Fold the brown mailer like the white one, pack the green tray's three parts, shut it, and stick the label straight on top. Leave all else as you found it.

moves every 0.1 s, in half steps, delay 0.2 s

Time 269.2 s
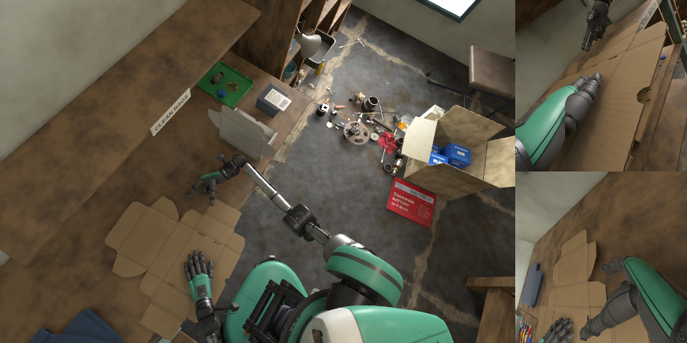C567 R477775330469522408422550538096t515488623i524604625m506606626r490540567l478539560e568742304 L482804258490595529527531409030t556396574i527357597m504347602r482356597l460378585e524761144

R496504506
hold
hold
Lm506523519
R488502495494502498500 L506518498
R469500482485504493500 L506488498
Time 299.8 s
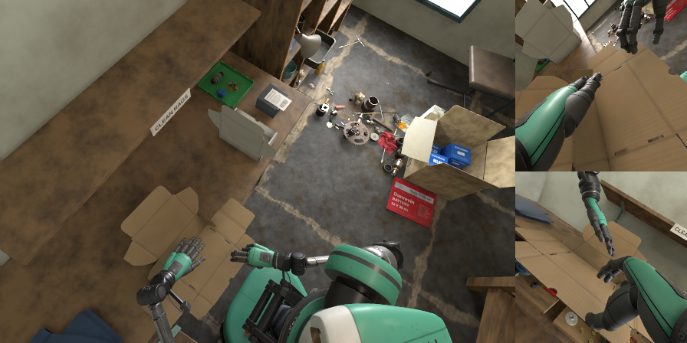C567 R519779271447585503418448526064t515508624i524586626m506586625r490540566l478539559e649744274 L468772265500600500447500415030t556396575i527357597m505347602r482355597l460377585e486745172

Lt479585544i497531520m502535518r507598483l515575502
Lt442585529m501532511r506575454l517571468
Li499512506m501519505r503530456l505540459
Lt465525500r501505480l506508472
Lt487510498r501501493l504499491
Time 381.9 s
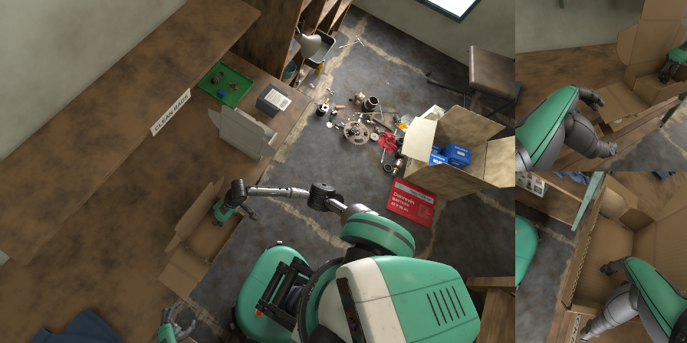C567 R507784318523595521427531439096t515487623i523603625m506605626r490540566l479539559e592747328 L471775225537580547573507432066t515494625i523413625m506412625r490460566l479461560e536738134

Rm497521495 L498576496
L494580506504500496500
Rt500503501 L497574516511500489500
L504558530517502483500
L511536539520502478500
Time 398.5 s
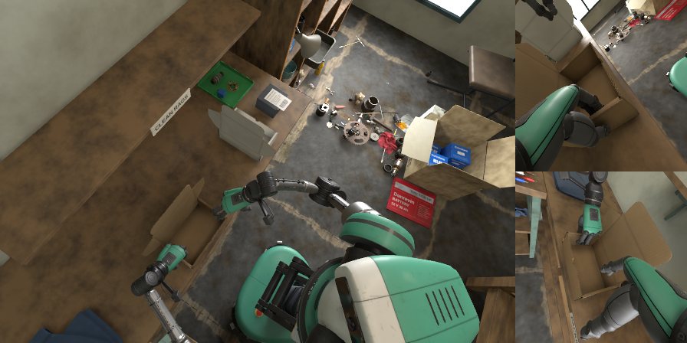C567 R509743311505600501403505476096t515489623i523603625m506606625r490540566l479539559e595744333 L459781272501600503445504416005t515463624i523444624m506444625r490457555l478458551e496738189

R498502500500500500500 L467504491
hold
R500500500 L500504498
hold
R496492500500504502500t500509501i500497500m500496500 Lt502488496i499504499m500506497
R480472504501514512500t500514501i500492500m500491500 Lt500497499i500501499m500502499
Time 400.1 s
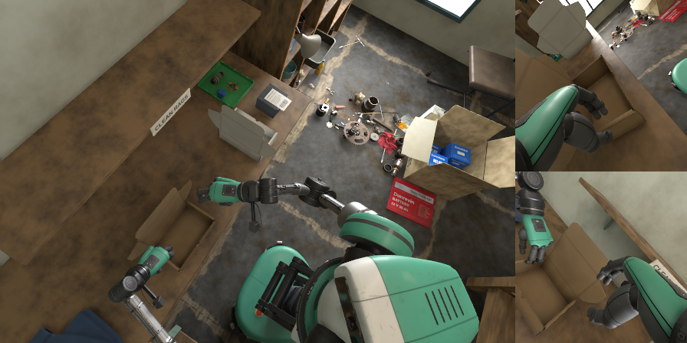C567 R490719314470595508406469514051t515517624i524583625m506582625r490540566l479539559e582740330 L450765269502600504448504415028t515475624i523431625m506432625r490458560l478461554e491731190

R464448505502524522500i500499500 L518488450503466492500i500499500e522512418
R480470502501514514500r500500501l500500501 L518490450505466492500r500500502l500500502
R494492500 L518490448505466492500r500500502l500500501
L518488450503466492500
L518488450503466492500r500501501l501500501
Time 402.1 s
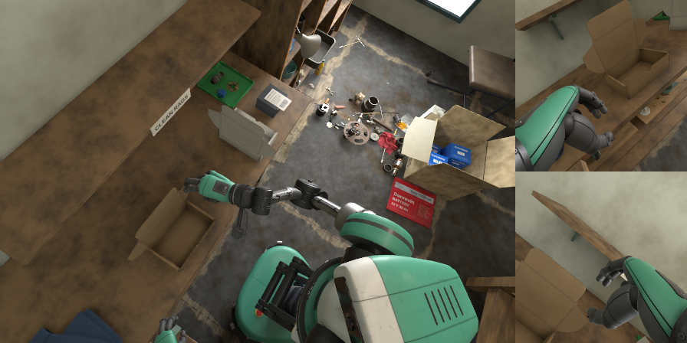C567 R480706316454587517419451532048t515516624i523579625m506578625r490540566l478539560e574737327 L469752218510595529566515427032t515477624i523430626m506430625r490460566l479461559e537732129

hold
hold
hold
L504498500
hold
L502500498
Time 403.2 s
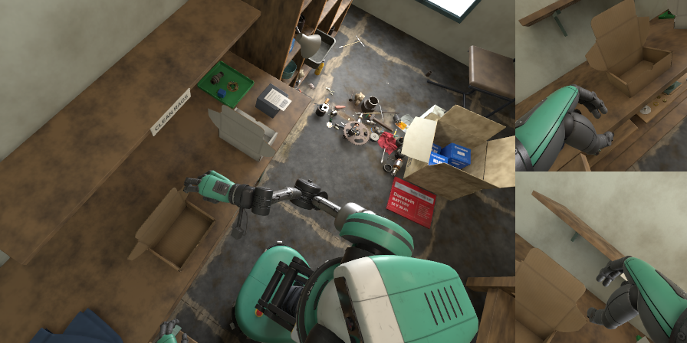C567 R480706316454587518419451532048t515516624i523579625m506578625r490540566l478539560e574737327 L469752217511595529568514428032t515477624i523430626m506430625r490460566l479461559e539733129

B506479500
B510470500
B513461500
B515453499
B516446499
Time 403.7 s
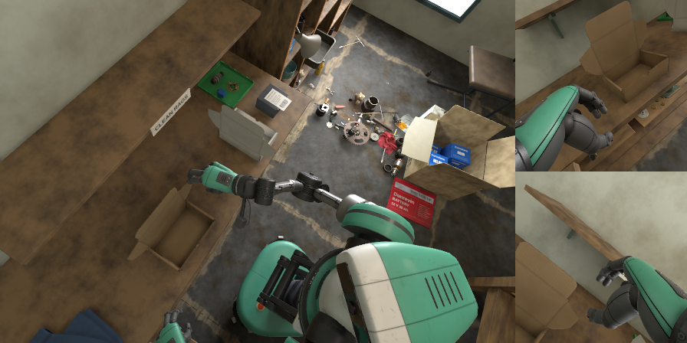C567 R482705325454587518419451532048t515516624i523579625m506578625r490540566l478539560e576737335 L472752226511595529568515428032t515477624i523430626m506430625r490460566l479461559e541733137

B518441500
B519437500
B520435500
B521434500
B521434500
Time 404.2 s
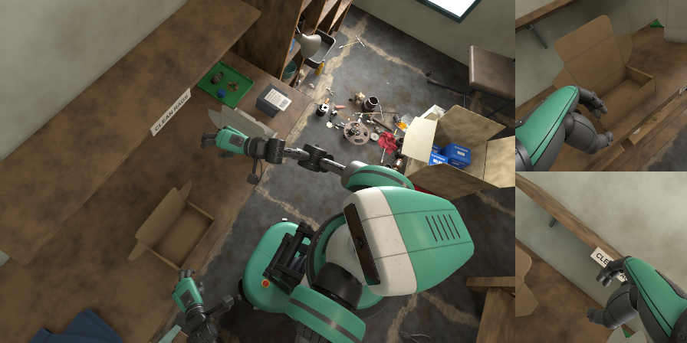C567 R492706360454587518419451532048t515516624i523579625m506578625r490540566l478539560e585737372 L481752261511595529568514428032t515477624i523430626m506430625r490460566l479461559e550733174

B519436499
B518440499
B517445500
B515451500
B513459500
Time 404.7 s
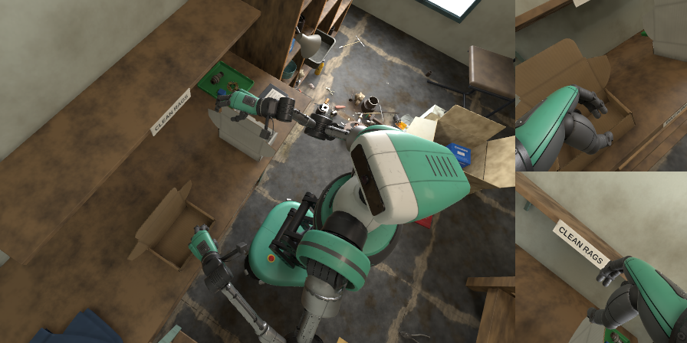C567 R500706392454587517419451532048t515516624i523579625m506578625r490540566l478539560e593737399 L489752292511595529568514428032t515477624i523430626m506430625r490460566l479461559e557733201

B510468500
B507477500
B504487500
hold
hold
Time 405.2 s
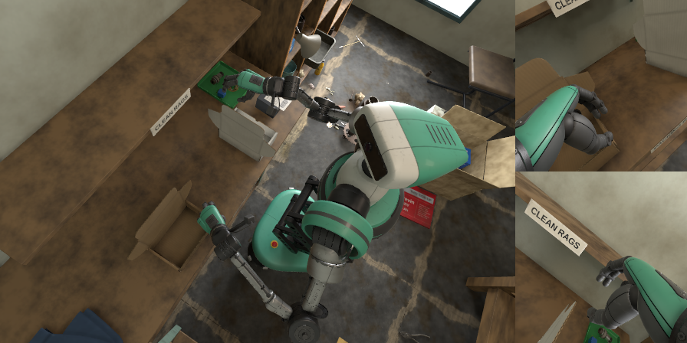C567 R505706410454587517419451532048t515516624i523579625m506578625r490540566l478539560e598737420 L494752311511595529568514428032t515477624i523430626m506430625r490460566l479461559e563733222

hold
hold
hold
R506534530498504496500
R510570551497506492500
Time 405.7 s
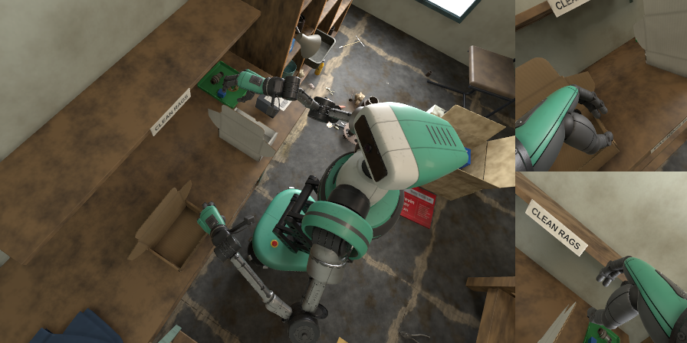C567 R504706409454587518419451532048t515516624i523579625m506578625r490540566l478539560e598737421 L494752310511595529568514428032t515477624i523430626m506430625r490460566l479461559e563733223

R511588563495508492500
R511584563495508492500
R507584566495506490500
R501582568495506490500
R492578571495506490500
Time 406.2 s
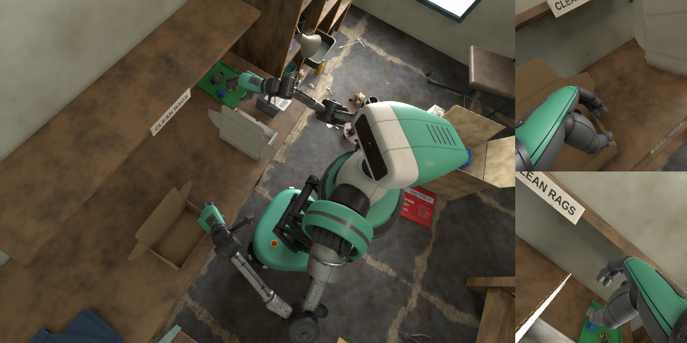C567 R507727425462591517418458539048t515516624i523579625m506578625r490540566l478539560e612744423 L494752311511595529568514428032t515477624i523430626m506430625r490460566l479461559e563733223

R484572575495506490500
R478568578495506490500
R474564580495506490500
R472558582495506490500
R471556585495508490500
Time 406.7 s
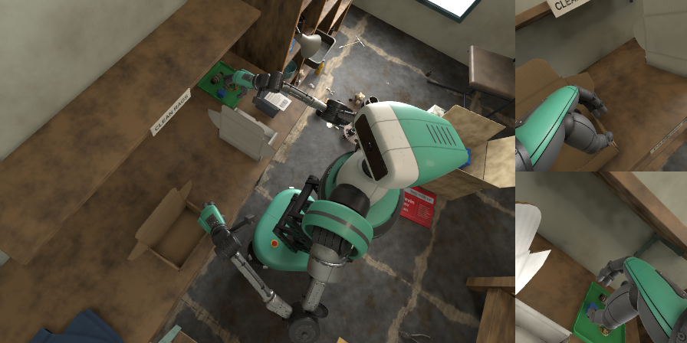C567 R504745443471595514417467544048t515516624i523579625m506578625r490540566l478539560e615745424 L494752311511595529568514428032t515477624i523430626m506430625r490460566l479461559e563733223

R471556585495508490500
R470558581497506490500
R477562566497506492500
R484562545498504496500
R492540523500502498500
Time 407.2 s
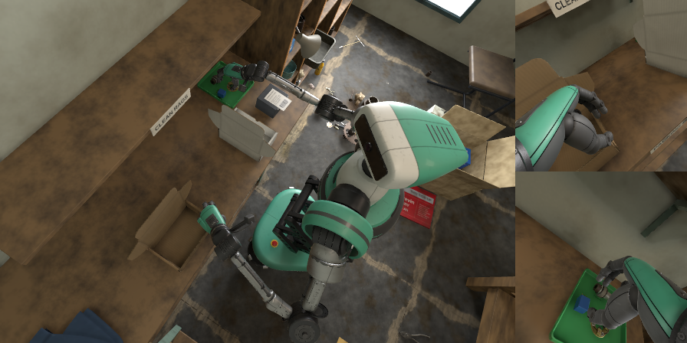C567 R497761465481598511417478551048t515516624i523579625m506578625r490540566l478539560e607740425 L494752311511595529568514428032t515477624i523430626m506430625r490460566l479461559e563733223

R496514506
hold
R500498498
hold
hold
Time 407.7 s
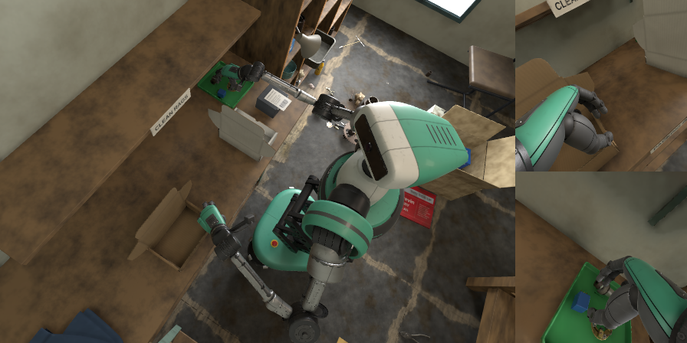C567 R496768470482598511417480552048t515516624i523579625m506578625r490540566l478539560e604738424 L494752311511595529568514428032t515477624i523430626m506430625r490460566l479461559e563733223

hold
R498498498
hold
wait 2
R502500502496514506500t500501500
R502502502491526511500t500508499i500497500m500496499r500500499l500500499
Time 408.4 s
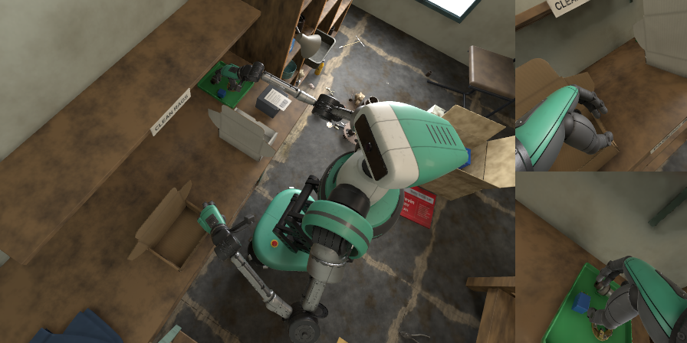C567 R496768469482598511417479552048t515516624i523579625m506578625r490540566l478539560e604738424 L494752311511595529568514428032t515477624i523430626m506430625r490460566l479461559e563733223

R500506500489532513500t500503500i500498500m500498500r499500500l501500500
R500504502491534513500t500504500i500498500m500498500r499500500
R500506500491534511500t501512498i500493499m500494499r500500498l500500498
R500506502489532511500t500501500i500499500m500499500r501500500l500499500e495508486
R500506500489532513500t500496500i500500501
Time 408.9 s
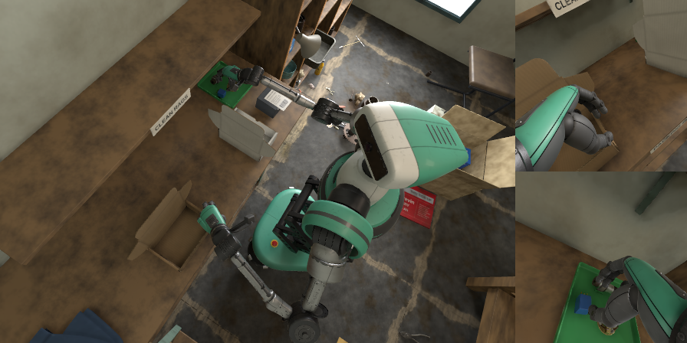C567 R495769470476597509432477570041t515520624i523577625m506576625r490540566l479539560e603741421 L494752311511595529568514428032t515477624i523430626m506430625r490460566l479461559e563733223

R502506502491532513500t499492501i500502501r500500501l500500501
R500504500491532511500
R500504500491532511500
R500504500489532511500e489500489
R502508500489534511500e492494499
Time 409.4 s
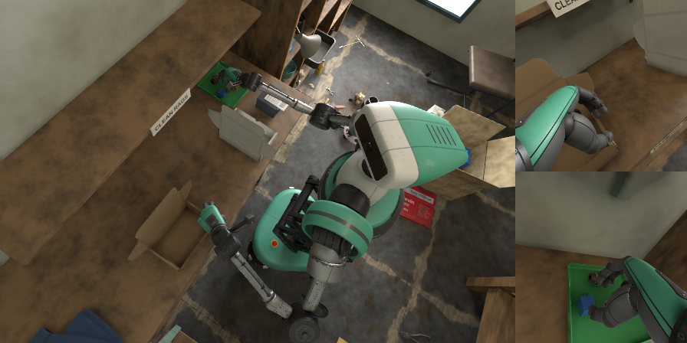C567 R495770470467594508462479590041t515519624i523575626m506574625r490540566l478539560e600744415 L494752311511595529568514428032t515477624i523430626m506430625r490460566l479461559e563733223

R500504500491534513500e492490503
R500506500491532513500e490490503
R500506500489532511500e488488503
R500504500489532511500e484488503
R500504500491532513500
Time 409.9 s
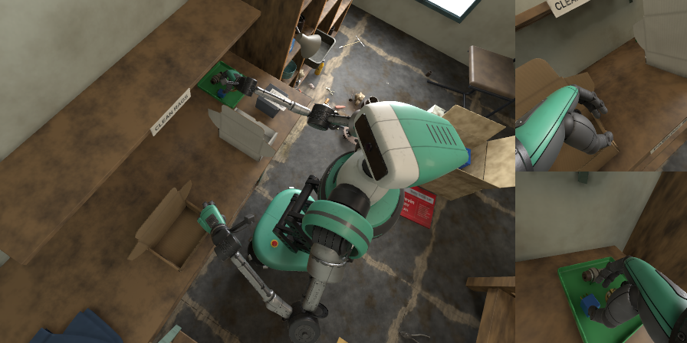C567 R495772470460591511490484598041t515519624i523575626m506574625r490540566l478539560e599742415 L494752311511595529568514428032t515477624i523430626m506430625r490460566l479461559e563733223

R500504500491532513500
R500506500489532511500
R500506500489532511500
R500506500489534511500
R500504500491534513500
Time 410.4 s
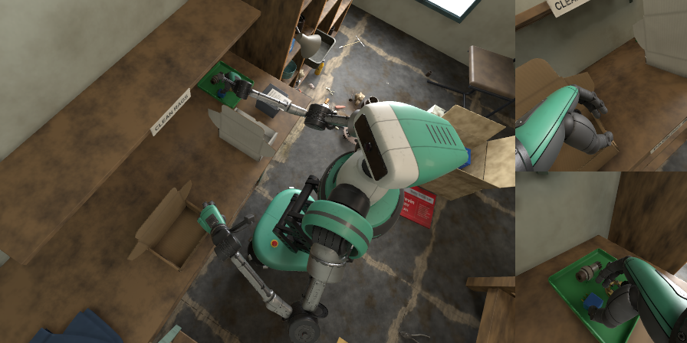C567 R495773470453587516523495597041t515519624i523575626m506574625r490540566l478539560e592740412 L494752311511595529568514428032t515477624i523430626m506430625r490460566l479461559e563733223

R500504500491532513500
R500506500491532511500
R498510500491528509500
R498518498492520507500
R498526500496512504500
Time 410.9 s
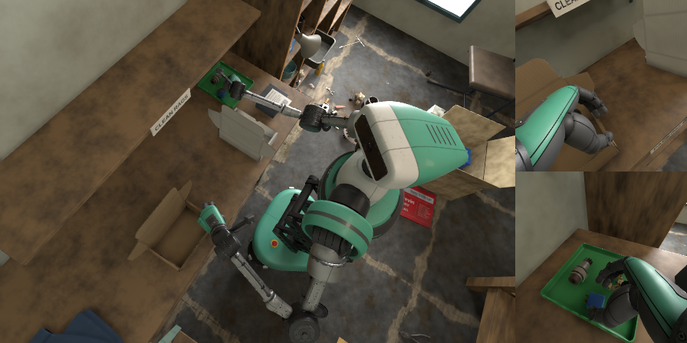C567 R495774471450583523549506587041t515519624i523575626m506574625r490540566l478539560e587737409 L494752311511595529568514428032t515477624i523430626m506430625r490460566l479461559e563733223

R496534502
R496538504
R498536502
R500520500
R500506500
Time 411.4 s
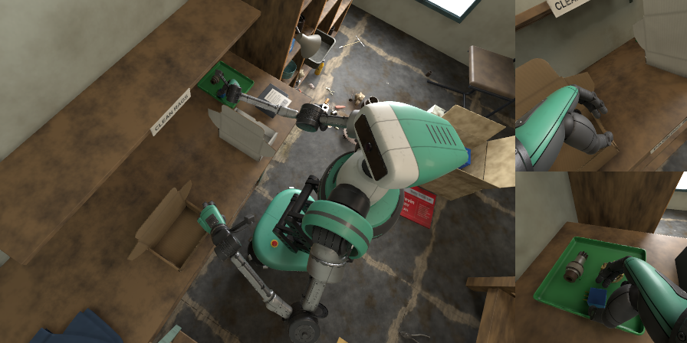C567 R494782471449582525557510581041t515519624i523575626m506574625r490540566l478539560e583733407 L494752311511595529568514428032t515477624i523430626m506430625r490460566l479461559e563733223

R500500500
hold
Rt500503500i500496500m500498500
Rt500505500i500494500m500495500
Ri500494500
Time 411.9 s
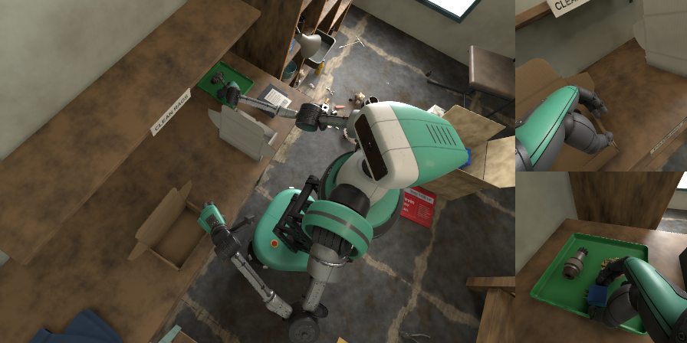C567 R494785471449582525557510581041t515519624i523575626m506574625r490540566l478539560e582732406 L494752311511595529568514428032t515477624i523430626m506430625r490460566l479461559e563733223

Rt500504500i500494499m500495500
Rt500504500i500494500m500495500
Ri500495500m500495500
Rt500501500i500500499m500499500
Rt501508499i500498499m500498499r500500499l501500499
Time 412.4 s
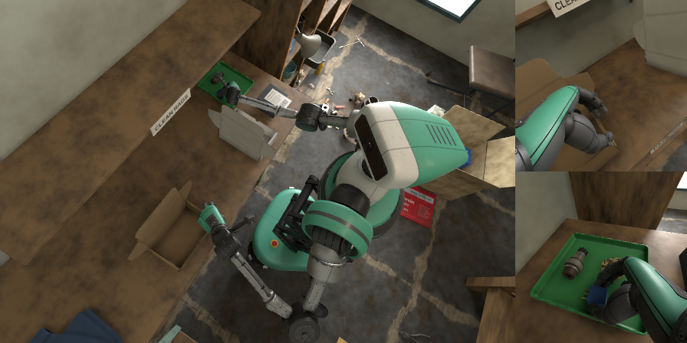C567 R494785471449582525557510581028t515524624i524566626m506568626r490540566l478539560e582732406 L494752311511595529568514428032t515477624i523430626m506430625r490460566l479461559e563733223

Rt501515496i499495498m500495497r500500497l501500497
Rt501518495i499493498m500492497
Ri499492498r500500497l501500497
Ri499491498m499491497r500500497l501501498
Rl501501498
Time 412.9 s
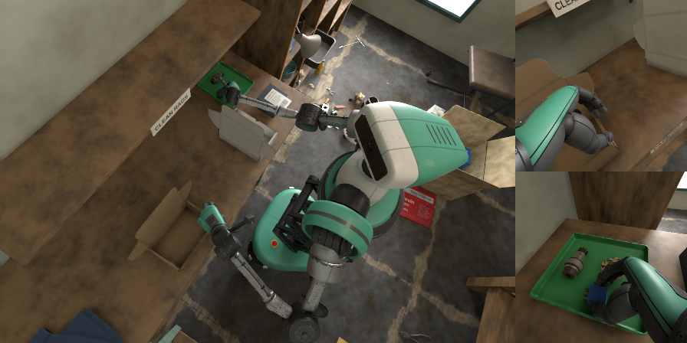C567 R494785471449582525557510581026t515526624i524566625m507568625r490540563l479539557e582732406 L494752311511595529568514428032t515477624i523430626m506430625r490460566l479461559e563733223

Rr500500497l500500498
hold
R500498500r500501497l500500498
R500488500
R502474500
R504452498r499501499l500501499
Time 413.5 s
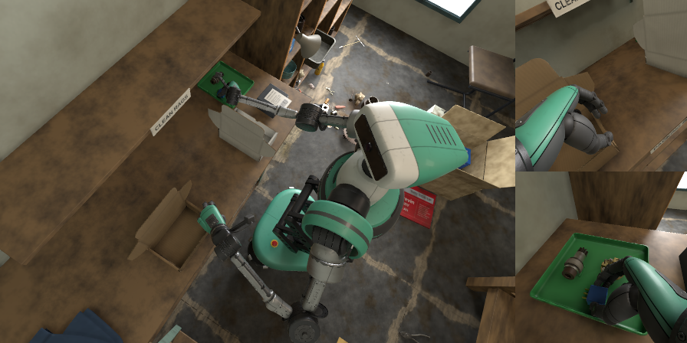C567 R494785471449582525557510582026t515526624i524565625m506567625r490540559l479540553e582732406 L494752311511595529568514428032t515477624i523430626m506430625r490460566l479461559e563733223

R508434495500498500500
R509442485508490495500e527524510
R510466475515480493500r500501499l500501499
R509496467519472490500
R511510467521470490500
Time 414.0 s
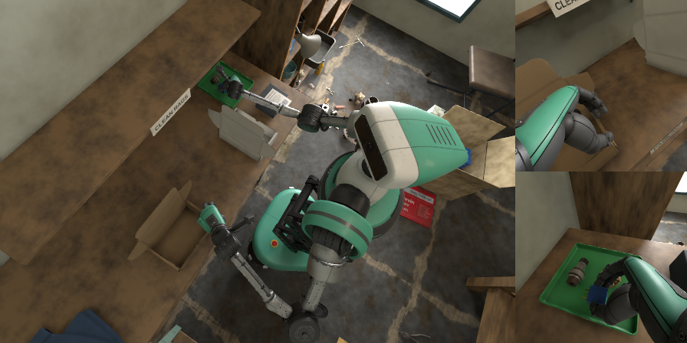C567 R495772470449582525555508583026t515526624i524565625m506567625r490541557l478541552e586736408 L494752311511595529568514428032t515477624i523430626m506430625r490460566l479461559e563733223

R513500463521468492500e554534518
R515478457517466493500e557524530
R518450452513464493500e553516530
R518426450509464493500e544510527
R518406452506466494500e530500526
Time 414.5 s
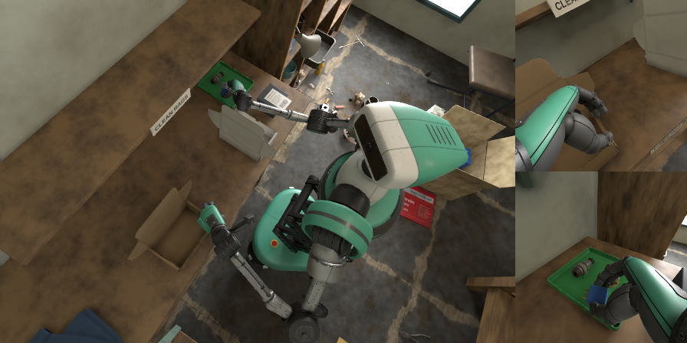C567 R498770460449582526530488595025t515526624i524565625m506567625r490542556l478542551e599745411 L494752311511595529568514428032t515477624i523430626m506430625r490460566l479461559e563733223

R516400453506468494500e518494527
R516396453506468494500e510488525
R516398451506466494500e506484526
R518400448508466495500e504480524
R518406446512464495500
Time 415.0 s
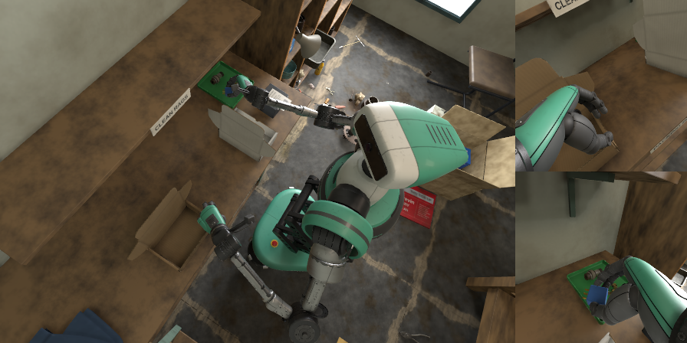C567 R503745445448584515495480598025t515526624i524565625m506567625r490542556l478542551e607745419 L494752311511595529568514428032t515477624i523430626m506430625r490460566l479461559e563733223

R518412446514464497500
R516420445514464499500
R516420445512464501500
R516418447512464501500
R516416449512464501500e488470521
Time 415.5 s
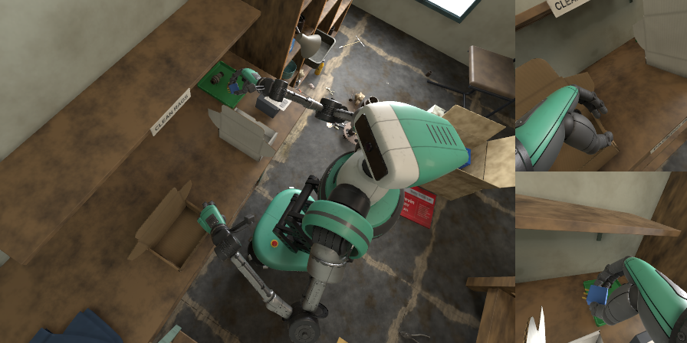C567 R507722430447585507464470588025t515526624i524565625m506567625r490542556l478542551e607740424 L494752311511595529568514428032t515477624i523430626m506430625r490460566l479461559e563733223

R514424453512466501500
R510452471
R503482490502492500500
hold
hold
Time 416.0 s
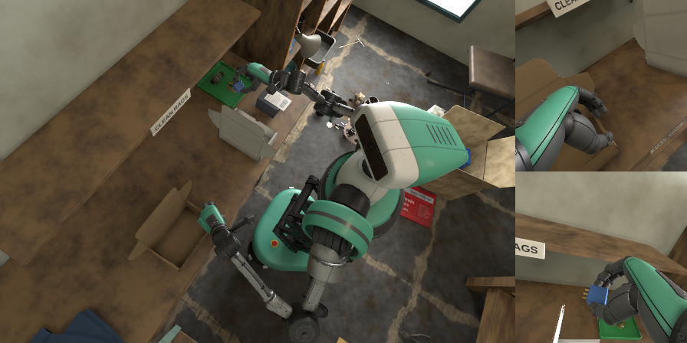C567 R510705419446584501443463573025t515526624i524565625m506567625r490542556l478542551e604735428 L494752311511595529568514428032t515477624i523430626m506430625r490460566l479461559e563733223

hold
hold
hold
L500500498
hold
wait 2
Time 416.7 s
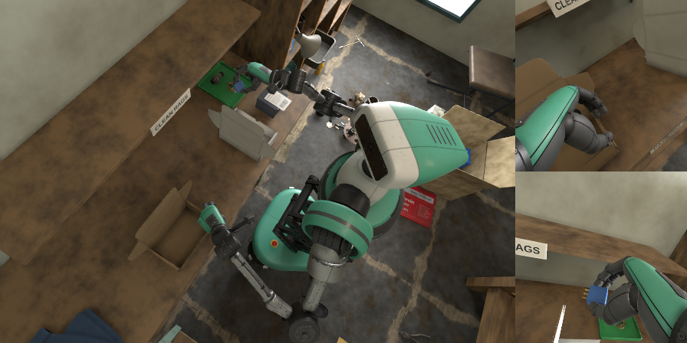C567 R510705419446584500443463573025t515526624i524565625m506567625r490542556l478542551e604735428 L494752310511595529568514428032t515477624i523430626m506430625r490460566l479461559e563733223

B499502500
B498507500
B496515500
B494523500
B492530500
L498500494 B490535500
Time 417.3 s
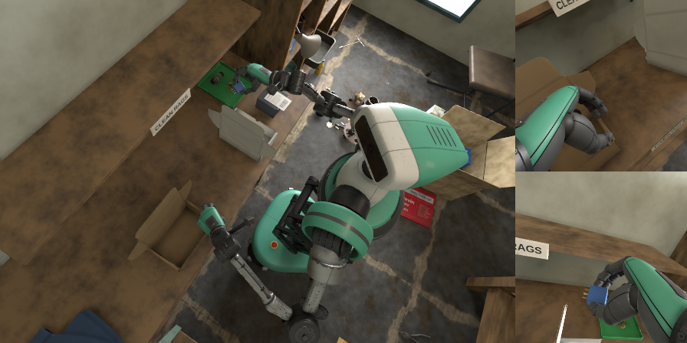C567 R510705417446584500443463573025t515526624i524565625m506567625r490542556l478542551e604735425 L493752308511595529568514428032t515477624i523430626m506430625r490460566l479461559e562733220

B489540500
B488544500
B487547500
Rt500516496i499490498m501492498r500501499 B487548500
B487549500
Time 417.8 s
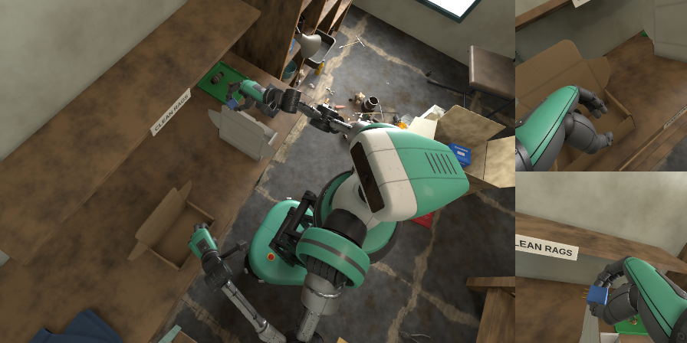C567 R504705397446584500443463573025t515526624i524565625m506567625r490542556l478542551e598735406 L487752289511595529568514428032t515477624i523430626m506430625r490460566l479461559e556733201

B487547500
B487545500
B489541500
B490536500
B492530500
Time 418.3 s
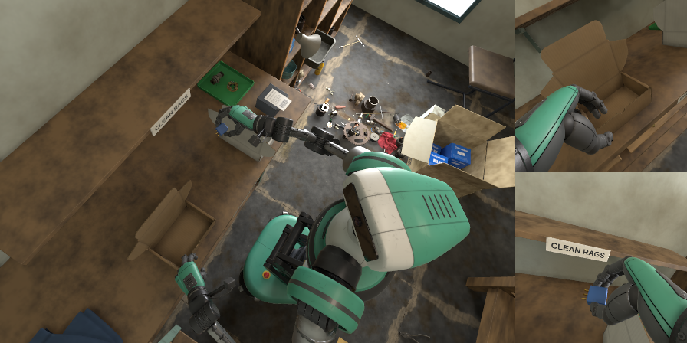C567 R496705371446584501443463573025t514526624i524564626m507567626r490543556l478542551e590735380 L479752263511595529568514428032t515477624i523430626m506430625r490460566l479461559e549733176

B493523500
B496516500
Rt502517496i498491497 B498508500
hold
hold
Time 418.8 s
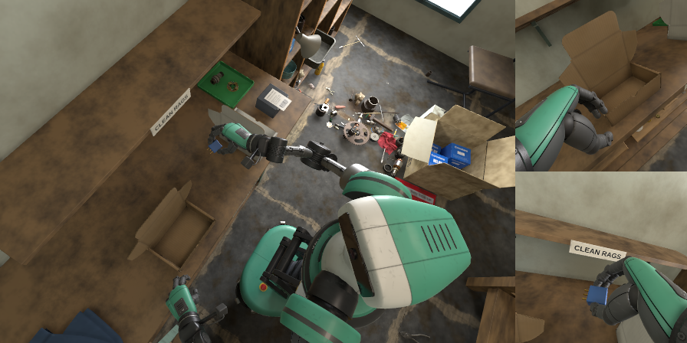C567 R492705356446584501443462573025t514526624i524564626m507567626r490543556l478542551e586735365 L475752247511595529568515428032t515477624i523430626m506430625r490460566l479461559e544733160

hold
hold
hold
R487524463494496496500t503517495m499492497
R477550432488492495500
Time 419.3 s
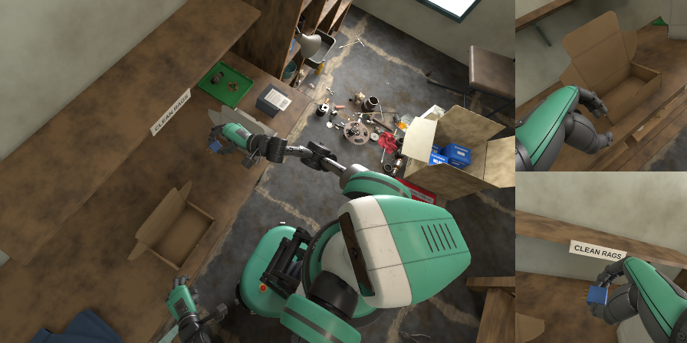C567 R492705357446584500443463573025t514525624i523564626m507567626r490543556l478542551e586735365 L475752248511595529568514428032t515477624i523430626m506430625r490460566l479461559e544733161

R469560416485488493500
R467558416485488493500
R467558416485490493500
R469560416483490493500
R471562414485490493500e487516467
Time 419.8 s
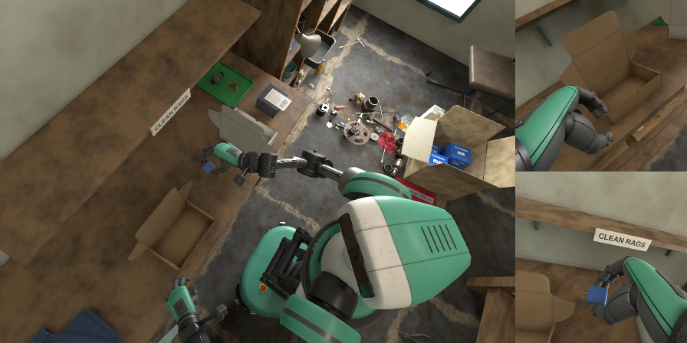C567 R486716340450586488436472571025t515526624i523565626m507567625r490543556l478542551e582740358 L475752248511595529568514428032t515477624i523430626m506430625r490460566l479461559e544733161

R473562414486490495500e489502485
R477560416486490495500e488494497
R479562415487490493500e484484505
R473560418487492491500e476482496
R463556419485492491500e470492472
